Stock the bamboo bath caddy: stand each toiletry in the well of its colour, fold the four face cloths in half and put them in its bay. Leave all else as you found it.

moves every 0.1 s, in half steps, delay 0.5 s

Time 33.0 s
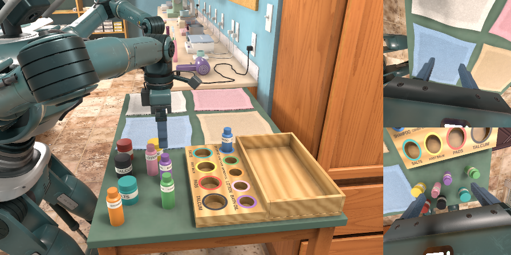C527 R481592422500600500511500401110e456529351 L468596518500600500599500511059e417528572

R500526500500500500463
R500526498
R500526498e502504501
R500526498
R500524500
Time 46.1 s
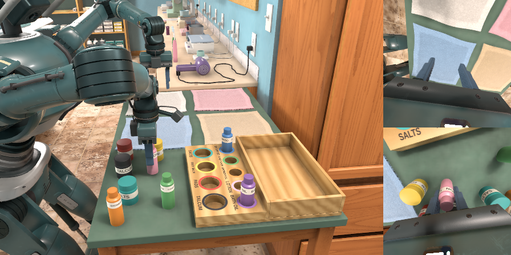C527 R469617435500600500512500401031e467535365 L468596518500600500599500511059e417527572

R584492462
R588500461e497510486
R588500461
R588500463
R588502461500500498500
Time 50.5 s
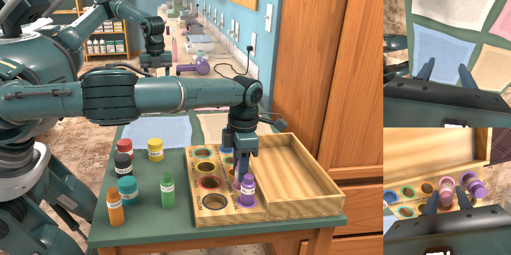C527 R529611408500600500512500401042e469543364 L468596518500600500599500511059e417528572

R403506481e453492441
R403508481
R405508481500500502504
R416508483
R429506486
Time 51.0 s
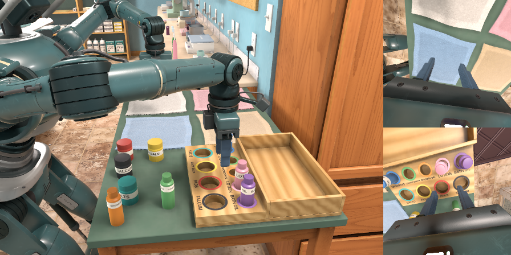C527 R513600405501600500512500401048e459537350 L468596518500600500599500511059e417528572

R455512492
R479516497
R494514499
hold
hold
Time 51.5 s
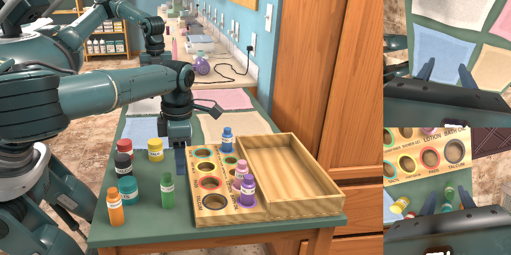C527 R489602400501600500512500401052e447538337 L468596518500600500599500511059e417528572

hold
R500510500
R500520502
R499534502
R500544502
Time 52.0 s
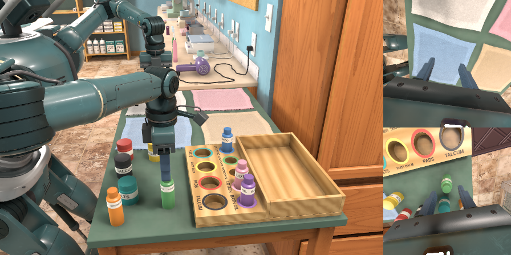C527 R484604399500600500512500401052e446539335 L468596518500600500599500511059e417528572

R500550500e509510504
R500548500
R500536500
R500522500
R500510500
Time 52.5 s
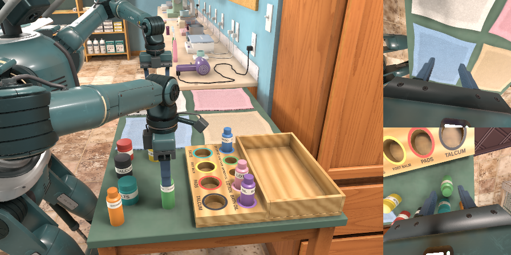C527 R484610399500600500512500401052e446541336 L468596518500600500599500511059e417528572

hold
hold
R500500500500500500496
hold
R500500500500500500496
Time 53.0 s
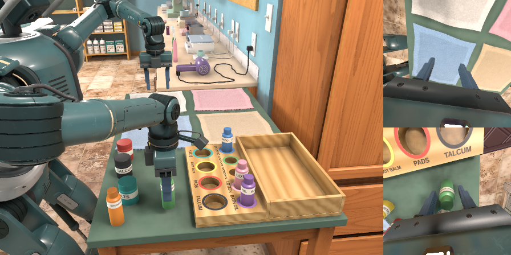C527 R484619399500600500512500401052e449543337 L468596518500600500599500511059e417528572

R500500500500500500496
hold
R500500500500500500496
hold
R500500500500500500496
hold
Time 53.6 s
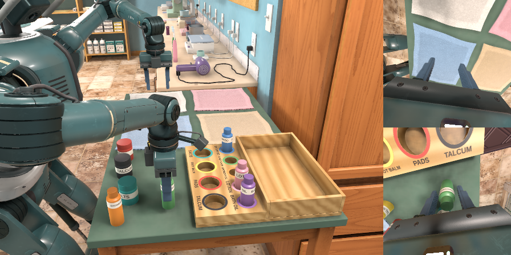C527 R484619399500600500512500401044e449544337 L468596518500600500599500511059e417528572

R500500500500500500496
hold
R500500500500500500496
hold
R500500500500500500496
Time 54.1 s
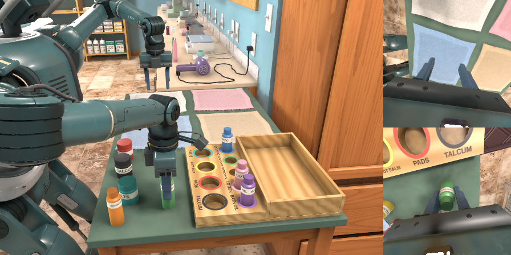C527 R484619399500600500512500401036e449544337 L468596518500600500599500511059e417528572

R500500500500500500505
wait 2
R500486500
R500470500
R500450500
R505436505
R523440521
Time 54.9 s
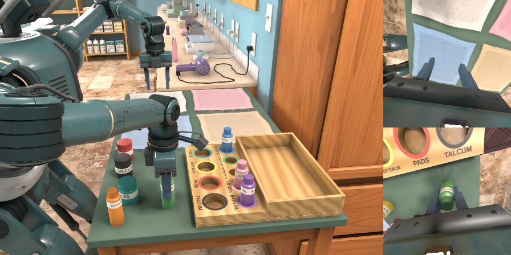C527 R484619399500600500512500401031e449544337 L468596518500600500599500511059e417528572

R544456541e535468545
R561476558
R568492564
R571500566
R573502565
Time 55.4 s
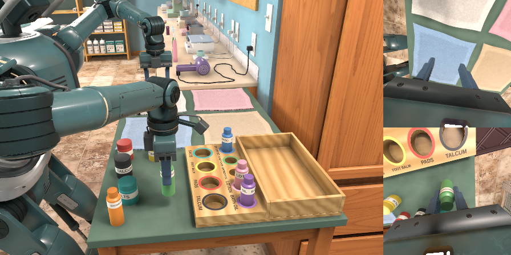C527 R485608400500600500512500401031e447541336 L468596518500600500599500511059e417528572

R571502566
R571500566
R571500566
R570502564
R562508555
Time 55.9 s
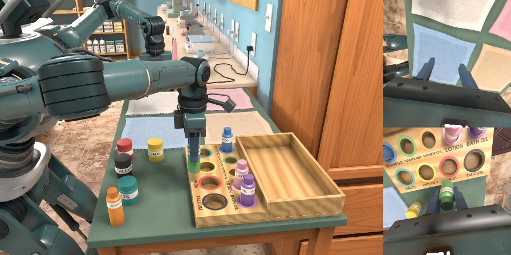C527 R502603416499600500512500401031e460536352 L468596518500600500599500511059e417528572

R549514542500500498500
R528520524
R510522508
R501516498
hold
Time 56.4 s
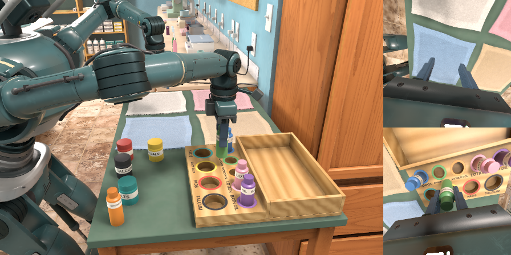C527 R522604435499600500512500401031e473540380 L468596518500600500599500511059e417528572

hold
hold
R501506498
R503512495
R503518495
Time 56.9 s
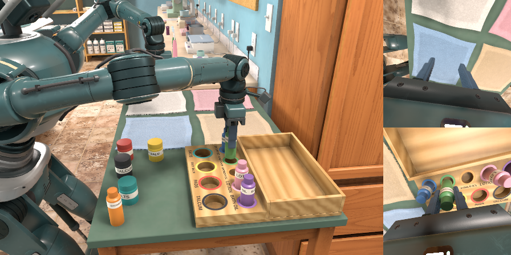C527 R526608438500600500512500401031e474543384 L468596518500600500599500511059e417528572

R501520498
R502522500
R500522500500500498500e500502500
R500520500
R500516500
R500510500
